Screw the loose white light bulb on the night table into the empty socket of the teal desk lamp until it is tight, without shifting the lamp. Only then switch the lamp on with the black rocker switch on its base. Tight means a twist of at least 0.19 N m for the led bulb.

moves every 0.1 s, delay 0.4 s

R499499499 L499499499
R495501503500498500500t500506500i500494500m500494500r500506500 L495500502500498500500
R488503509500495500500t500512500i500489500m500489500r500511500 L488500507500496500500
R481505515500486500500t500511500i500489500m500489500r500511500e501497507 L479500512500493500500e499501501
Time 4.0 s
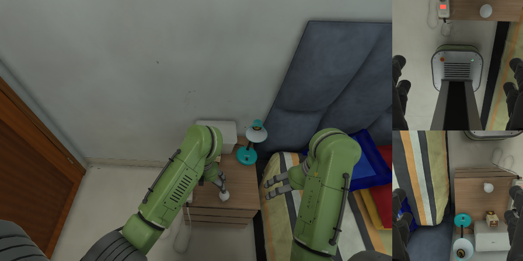C554 R572665310500600500400500507126t518426647i518574647m482574647r482426647e548630242 L502672320500600500600500494126t518574647i518426647m482426647r482574647e458625258

R477506519500475500500t500509499i500490499m500490499r500510499 L472499515500490500500e495500502
R475506520501465500500t500506500i500489500m500489500r500511500 L467499517500488500500
R476506519501459500500t500505500i500489500m500489500r500511500 L464500517500487500500
R478505517501457500500t500505500i500488500m500488500r500512500 L464499515501488500500
R480505516501456501500t500507500i500489500m500489500r500511500 L466499512501489501500
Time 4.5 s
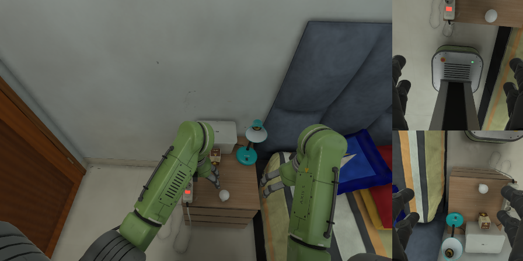C554 R566667315500600499400500492108t518438647i518562647m482562647r482438647e548630244 L496673324500600500600500501126t518574647i518426647m482426647r482574647e457626259

R481505514500456501500t500508500i500490500m500490500r500510500 L472499508500491501500
R482504515500456500500t500508500i500495500m500495500r500505500 L479500506500493501500
R482505515501457500500t500509500i500496500m500496500r500504500 L487500503501495500500
R481505515501457501500t500498500
R480505515501456501500t500511499i500477496m500477496r500523496
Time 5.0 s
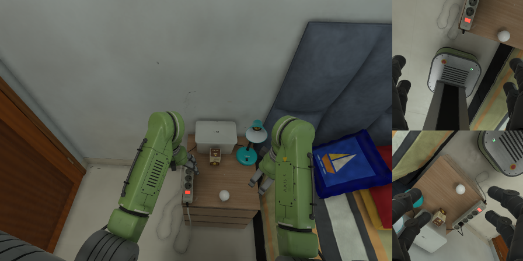C554 R555671324500600500434500425081t518448647i518545647m482545647r482455647e549629250 L478673332500600500597500523126t518574647i518426647m482426647r482574647e454626260

R479505517501457500500t500503500i500499500m500499500r500501500
R477506519501461500500t500504500i500505500m500505500r500495500 L500499499
R476506520500466500500t500501500i500510501m500510501r500490501
R478505518500476501500t500501500i500505500m500505500r500495500
R482504514501487501500t500499500
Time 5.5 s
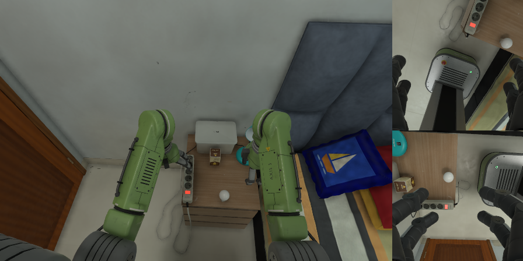C554 R545674333500600500508500400055t518459647i518530645m482530645r482470645e547627257 L474673333501600500596499529126t518574647i518426647m482426647r482574647e453627260

R489502508501495501500t500499500
hold
R500500499501500500500
hold
R500499499
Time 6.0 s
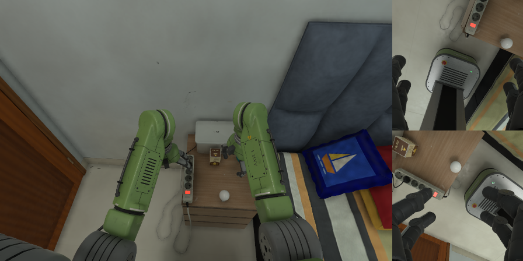C554 R534677342500600499551499414063t518460647i518539646m482539646r482460646e544625266 L474673333500600500596499529126t518574647i518426647m482426647r482574647e453626260

hold
hold
R500502499 L500502499
R500506499e500500501 L500506499e501506502
R500511499e500503501 L500511499e501509502
R500512499e500507501 L500512499e501509502
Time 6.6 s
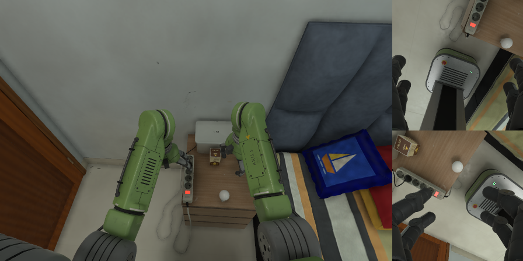C554 R533677343500600500552500414064t518460647i518540646m482540646r482460646e544625267 L474673333500600500596499528126t518574647i518426647m482426647r482574647e453626260

R500510499e500509501 L500509499500500500500e501508502
R500507499e500508501 L500507499e501508502
R500506499e500507501 L500506499e501508502
R500507499e500508501 L500507499e501508501
R500508499e500508501 L500508499e501508501
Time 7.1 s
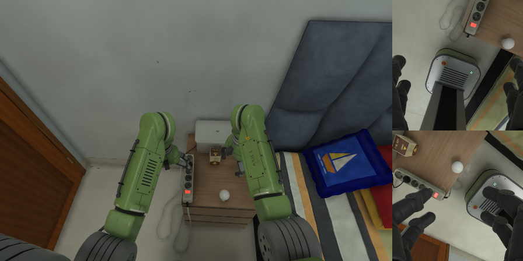C554 R533680343500600500552500414064t518460647i518540646m482540646r482460646e544625267 L474675333500600500596500528126t518574647i518426647m482426647r482574647e453628260

R500508499e500508501 L500508499e501508501
R500507499e500508501 L500507499e501507501
R500507499e500508501 L500507499e501507501
R500506499e500507501 L500507499e501507501
R500506499e500507501 L500506499e501507502
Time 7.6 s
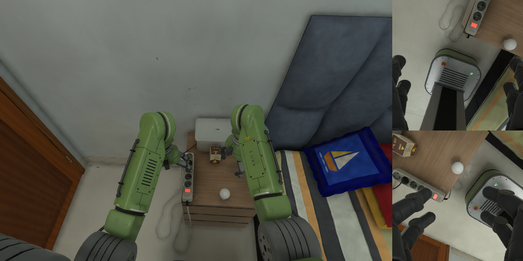C554 R533679343500600500552500414064t518460647i518540646m482540646r482460646e544625267 L474675333500600500596500528126t518574647i518426647m482426647r482574647e453628260

R500507499e500507501 L500506499e501507501
R500507499e500507501 L500506499e501507501
R500506499e500507501 L500506499e501507501
R500507499e500507501 L500507499e501508501
R500507499e500507501 L500507499e501508501
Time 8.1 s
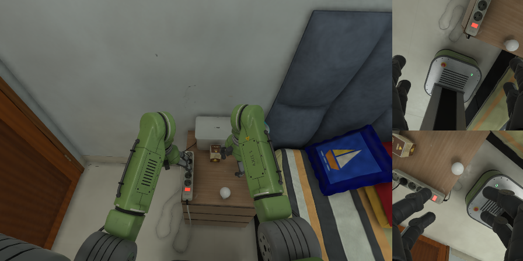C554 R533679343500600500552500414064t518460647i518540646m482540646r482460646e544625267 L474675333500600500596500528126t518574647i518426647m482426647r482574647e453628260

R500506499e500507501 L500507499e501507501
R501506499e500507501 L500506499e501506501
R500506499e500507501 L500506499e501506501
R500506499e499507501 L500507499e501507501
R500506499e499507501 L500507499e501507501
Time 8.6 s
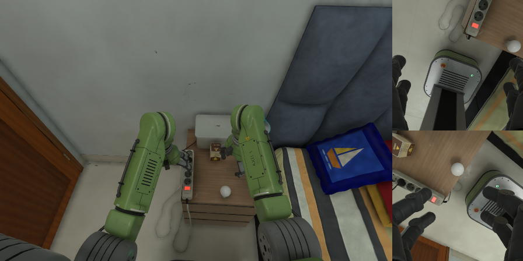C554 R533680343500600500552500414064t518460647i518540646m482540646r482460646e544625267 L474675333500600500596500528126t518574647i518426647m482426647r482574647e453628260

R500507499e500507501 L500506499e501507501
R500507499e500507501 L500506499e501507501
R500507499e499507501 L500507499e501507501
R500506499e500507501 L500507499e501507501
R500506499e499507501 L500507499e501507501
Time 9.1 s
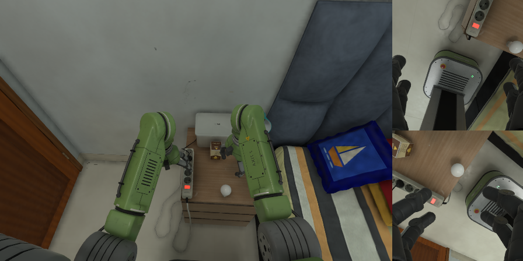C554 R534679343500600500552500414064t518460647i518540646m482540646r482460646e544625267 L474675333500600500596500528126t518574647i518426647m482426647r482574647e453628260

R500507499e499507501 L500507499e501507501
R500506499e499506501 L500505499e501507501
R500505499e500506501 L500505499e501507501
R500506499e500507502 L500506499e501507501
R500507499e500508501 L500507499e501507501
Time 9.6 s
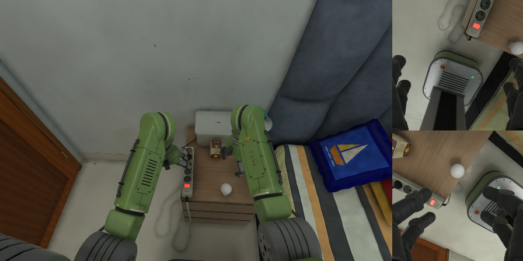C554 R533680343500600500552500414064t518460647i518540646m482540646r482460646e544625267 L474675333500600500596500528126t518574647i518426647m482426647r482574647e453628260

R500507499e500508501 L500507499e501507501
R500507499e500507501 L500507499e501507501
R500506499e499506502 L499506499e501507501
R500505499e499506502 L500506499e501506501
R500506499e500507501 L500507499e501506501
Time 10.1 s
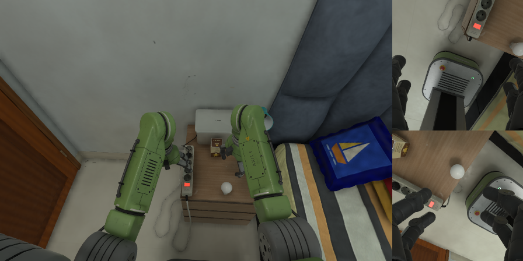C554 R533680343500600500552500414064t518460647i518540646m482540646r482460646e544625267 L474675333500600500596500528126t518574647i518426647m482426647r482574647e453628260

R500506499e500506501 L500506499e501506502
R500506499e500506502 L500505499e501506502
R500506499e499506502 L500506500e501507501
R500506499e499507502 L500506499e501507501
R500506499e500507501 L500506499e501507501
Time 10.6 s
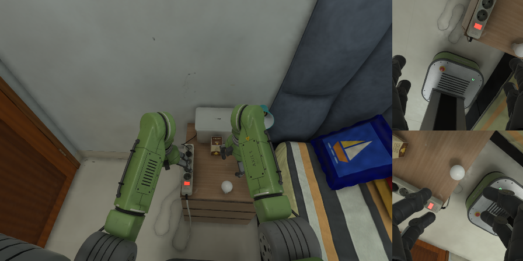C554 R533680343500600500552500414064t518460647i518540646m482540646r482460646e544625267 L474676333500600500596500528126t518574647i518426647m482426647r482574647e453628260

R500506499e500507501 L500506499e501507501
R500507499e500507502 L500507499e501507501
R500507500e499507502 L500507499e501507501
R500506500e499507502 L500506499e501506501
R500506499e500506501 L500506499e501506501
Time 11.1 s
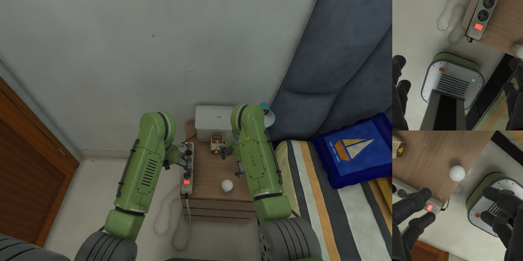C554 R533680343500600500552500414064t518460647i518540646m482540646r482460646e544625267 L474675333500600500596500528126t518574647i518426647m482426647r482574647e453628260

R500505499e500505501 L500505499e501506501
R500505499e500506501 L500505499e501506501
R500506499e500507501 L500506499e501507501
R500507499e500507501 L500508499e501507501
R500506499e500506501 L500506500e501506502
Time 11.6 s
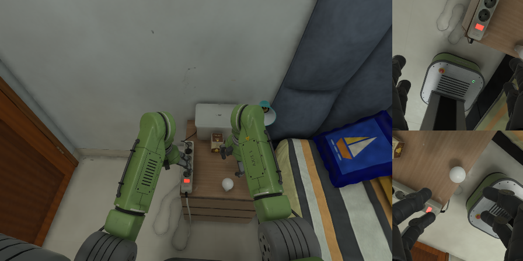C554 R533680343500600500552500414064t518460647i518540646m482540646r482460646e544625267 L474675333500600500596500528126t518574647i518426647m482426647r482574647e453628260

R500506499e500506501 L500506499e501506501
R500505499e500506501 L500505499e501506501
R500505499e500506501 L500505499e501506501
R500504499e500506501 L500504499e501505502
R500506499e500506501 L499506499e501506501
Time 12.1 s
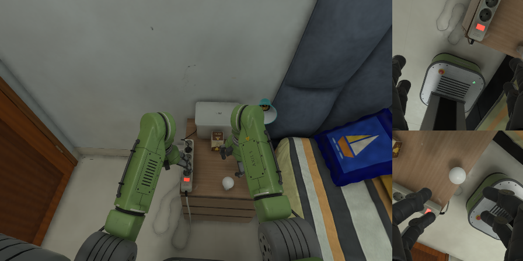C554 R533680343500600500552500414064t518460647i518540646m482540646r482460646e544625267 L474676333500600500596500528126t518574647i518426647m482426647r482574647e453628260

R500506499e500506501 L500507499e501506501
R500505499e500506502 L500505499e501506501
R500505500e500506502 L500505499e501506501
R500506500e500506502 L500506499e501507501
R500507499e500507501 L500507499e501507502
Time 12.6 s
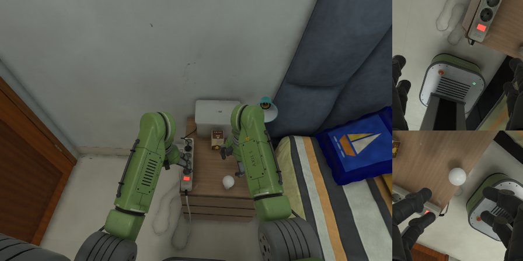C554 R533680343500600500552500414064t518460647i518540646m482540646r482460646e544625267 L474676333500600500596500528126t518574647i518426647m482426647r482574647e453628260

R500507499e500507501 L500507500e501507502
R500505499e500506501 L500505500e501506502
R500505499e500506501 L500505499e501506501
R500506499e500507501 L500506499e501506501
R500507499e500507501 L500507499e501506501
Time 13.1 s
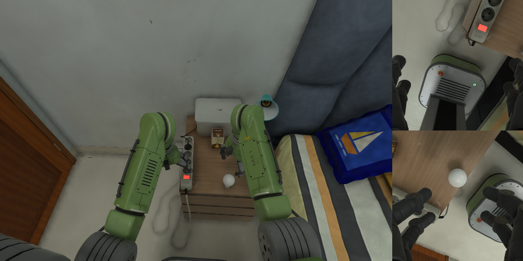C554 R533680343500600500552500414064t518460647i518540646m482540646r482460646e544625267 L474676333500600500596500528126t518574647i518426647m482426647r482574647e453628260

R500504499e500505501 L500504499e501505501
R500504499e500505501 L500504499e501505501
R500506499e500506501 L500506499e501506501
R500507499e500506501 L500507499e501507501
R500504500e500505502 L500505499e501506501
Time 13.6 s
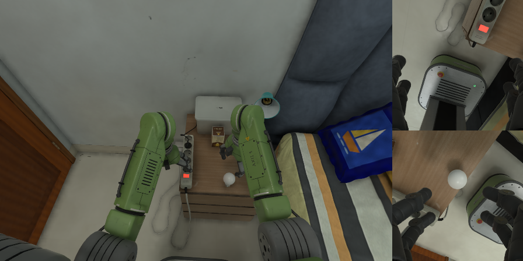C554 R533680343500600500552500414064t518460647i518540646m482540646r482460646e544625267 L474676333500600500596500528126t518574647i518426647m482426647r482574647e453628260

R500504500e500506502 L500504499e501505501
R500505499e500506501 L500505499e501505501
R500506499e500506501 L500506499e501506501
R500505499e500506501 L500505499e501506501
R500506499e500506501 L500505500e501506501
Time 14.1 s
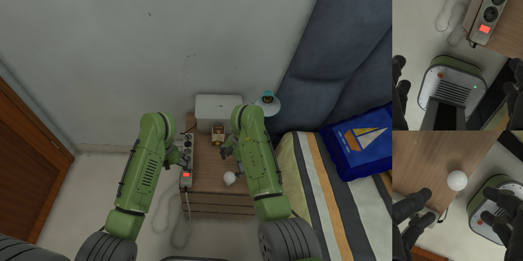C554 R533680343500600500552500414064t518460647i518540646m482540646r482460646e544625267 L474676333500600500596500528126t518574647i518426647m482426647r482574647e453628260

R500506499e500506501 L500505500e501506501
R500505499e500506501 L500506499e501506501
R500505499e500506501 L499506499e501506501
R500505499e500505501 L500505499e501506501
R500505499e500505501 L500504499e501505501
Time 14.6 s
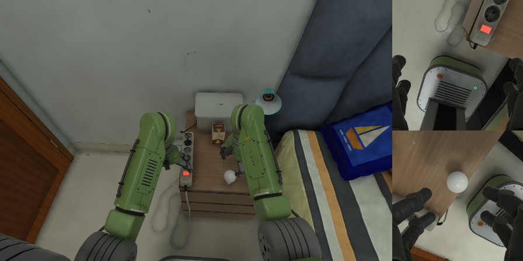C554 R533680343500600500552500414064t518460647i518540646m482540646r482460646e544625267 L474675333500600500596500528126t518574647i518426647m482426647r482574647e453628260

R500504500e500505502 L500504499e501505501
R500504500e500505502 L500505499e501505501
R500504499e500505501 L500505499e501505501
R500504499e500505501 L500504499e501505501
R500505499e500506501 L500505499e501505501
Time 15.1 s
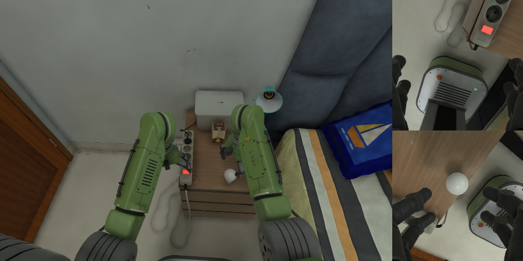C554 R533680343500600500552500414064t518460647i518540646m482540646r482460646e544625267 L474675333500600500596500528126t518574647i518426647m482426647r482574647e453628260

R500505499e500505501 L500505500e501505501
R500504499e500505501 L500504500e501505501
R500505499e500505501 L500504499e501505501
R500505499e500505501 L500505499e501505501
R500504499e500505501 L500505499e501505501
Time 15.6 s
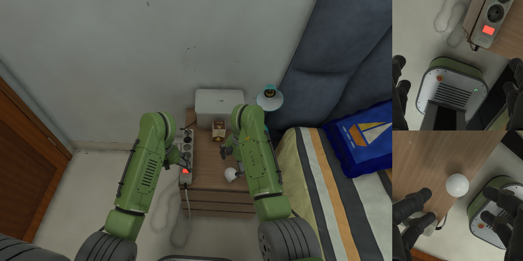C554 R533680343500600500552500414064t518460647i518540646m482540646r482460646e544625267 L474675333500600500596500528126t518574647i518426647m482426647r482574647e453628260

R500504500e500505501 L500505499e501505501
R500505500e500505502 L500504499e501505501
R500505499e500505501 L500504499e501505501
R500504499e500505501 L500504500e501505501
R500504499e500505501 L500505499e501505501
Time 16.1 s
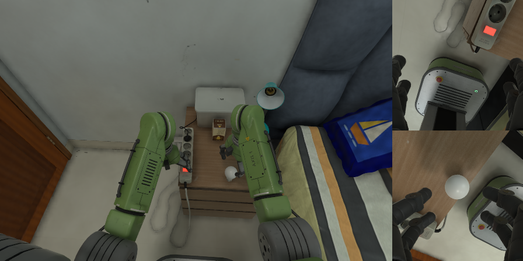C554 R533680343500600500552500414064t518460647i518540646m482540646r482460646e544625267 L474675333500600500596500528126t518574647i518426647m482426647r482574647e453628260

R500504499e500505501 L500505499e501505501
R500503499e500504501 Le501504501
Re500503502 Le501503502
Re500502502 Le501502502
Re500502502 Le501501501
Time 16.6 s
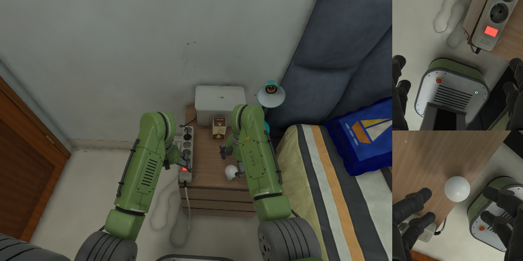C554 R533680343500600500552500414064t518460647i518540646m482540646r482460646e544625267 L474675333500600500596500528126t518574647i518426647m482426647r482574647e453628260

hold
hold
R500507499t500505500i500495500m500495500r500505500e500508501 L500500500e500505502
R499514499
R499519499t500505500i500495500m500495500r500505500
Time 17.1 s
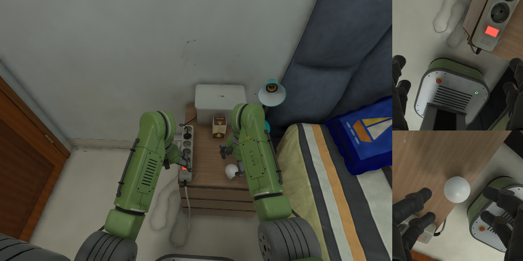C554 R533679343500600500552500414064t518460647i518540646m482540646r482460646e544625267 L474674333500600500596500528126t518574647i518426647m482426647r482574647e453628260

R499520500t500505500i500495500m500495500r500505500
R499520499t500503500
R499517499t500507499i500490499m500490499r500510499
R500513499t500501500i500499500m500499500r500501500
R500510499
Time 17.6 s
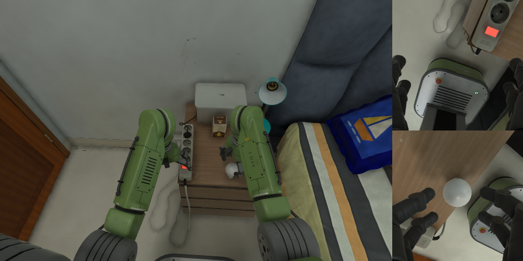C554 R533682343500600500552500414055t518465647i518535646m482535646r482465646e544626267 L474673333501600500596499529126t518574647i518426647m482426647r482574647e453627261

R500505499
hold
hold
Rt500503500i500498500m500498500r500502500
Rt500505500i500495500m500495500r500505500
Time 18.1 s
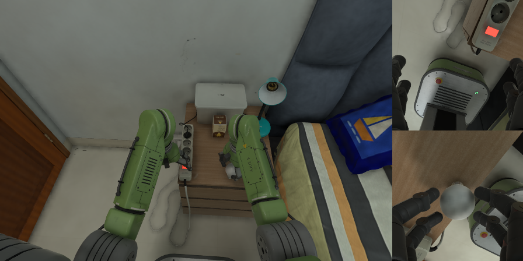C554 R533691343500600500552500414045t518469646i518530646m482530646r482470646e544630267 L474673333500600500596500528126t518574647i518426647m482426647r482574647e453627261

Rt500505500
Rt500505500i500495500m500495500r500505500
Rt500505500i500495500m500495500r500505500
Rt500505500m500496500r500504500
Rt500500499i500501500m500501500r500504500
Rt500502499i500497499m500497499r500503499
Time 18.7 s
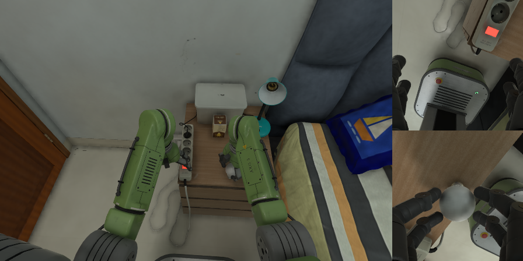C554 R533691343500600500552500414039t518473647i518528646m482528646r482472646e544630266 L474673333500600500596500528126t518574647i518426647m482426647r482574647e453627261

Rt500506498i500491498m500491498r500507498
Rt500509498i500487497m500487497r500511497
Rt500507499i500491498m500491498r500509498
hold
Rt500506498
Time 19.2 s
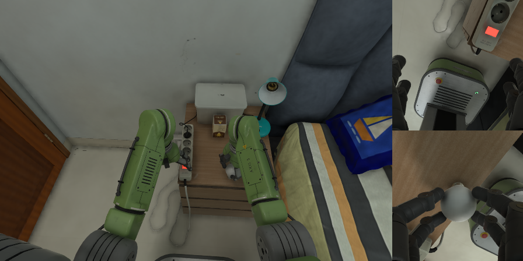C554 R533691343500600500552500414034t518476646i518526647m482526647r482476647e544630266 L474673333500600500596500528126t518574647i518426647m482426647r482574647e453627261

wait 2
R501490500
R503479502501499500500
R506468505504493499500
R510463508507486497500
R514461512512476493500
R517464515516468490500
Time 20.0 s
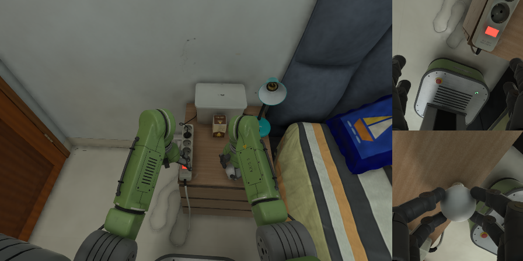C554 R533690343500600500552500415030t519478646i518524646m482524646r482477646e544629266 L474673333500600500596500528126t518574647i518426647m482426647r482574647e453627261

R517469515518465487500t500507498i500490497m500490497r500510497
R517474515518465484500t500508498i500489497m500489497r500511497
R516478515517465481500t500509497i500488496m500488496r500512496
R516480515516466479500i500487496
R516482514515468476500r500512496
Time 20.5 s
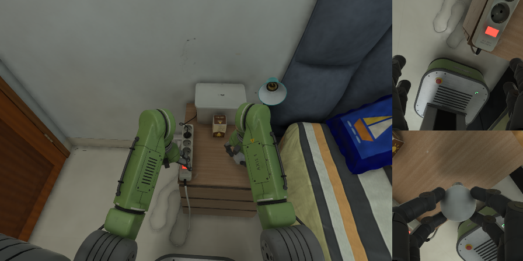C554 R539671349506598518577507437030t519478646i518524646m482524646r482477646e545626262 L474673333500600500596500528126t518574647i518426647m482426647r482574647e453627261

R516484514515470474500
R516485514515471472500
R516485515514473470500
R516487515514476468500
R516488515513478466500
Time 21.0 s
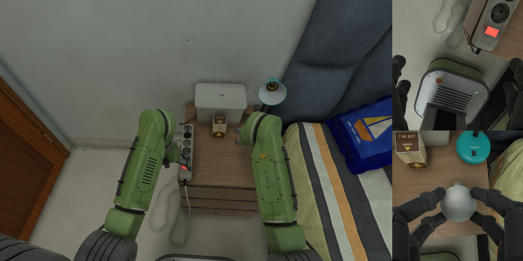C554 R548659358516584553599485495029t519478646i518524646m482523646r482478646e546628251 L474673333500600500596500528126t518574647i518426647m482426647r482574647e453627261

R516489516512480464500
R516490516512482463500
R514491516511486466500
R513493514510490470500
R510495513507493476500
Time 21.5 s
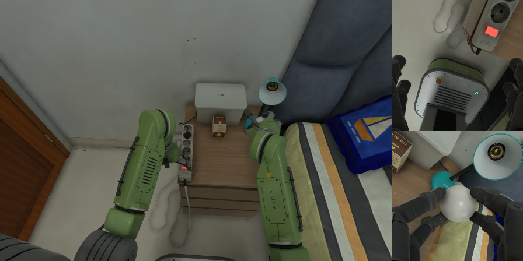C554 R557651367523556579568432527029t519478646i518524646m482523646r482478646e547632242 L474673333500600500596500528126t518574647i518426647m482426647r482574647e453627261

R508497511505495483500
R505498507503498491500
hold
hold
hold
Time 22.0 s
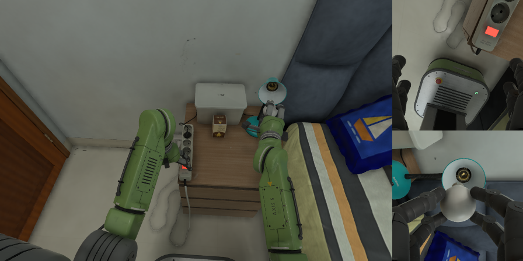C554 R564647376527527593513404524029t519478646i518524646m482523646r482478646e548635241 L474673333500600500596500528126t518574647i518426647m482426647r482574647e453627261

hold
hold
R500498499
hold
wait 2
R502501507500499498500
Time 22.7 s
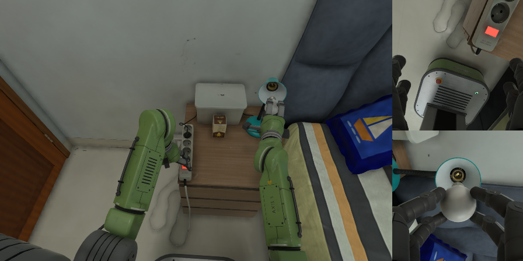C554 R566646378527522594505403522029t519478646i518524646m482523646r482478646e548636242 L474673333500600500596500528126t518574647i518426647m482426647r482574647e453627261

R504503515500499497500
R507505523498499494500
R508506526497498491500
R508506527497498491500e502491528 Le500501500
R507506526497498492500
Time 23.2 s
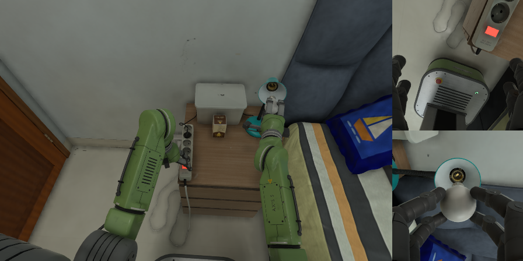C554 R566646380527522594503402522029t519478646i518524646m482523646r482478646e548636243 L474673333500600500596500528126t518574647i518426647m482426647r482574647e453627261

R506504523
R505504518
R504503513500500499500t499509497i501488496m501488497r501512496
R503501510i501488496m501488497r501512496
R502501508i501488496m501488497r501512496
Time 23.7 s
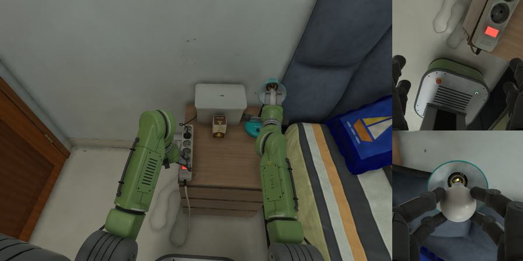C554 R570651394527522594489404526029t519478646i518524646m482523646r482478646e549634257 L474674333500600500596500528126t518574647i518426647m482426647r482574647e453628261

R502501507i501488496m501488496r501512496
R502501506i501488496m501488496r501512496
R501501505501501504500i501488496m501488496r501512496
R501499503506505522500i501488496m501488496r501512496
R500499501511509541500i501488496m501488496r501512496
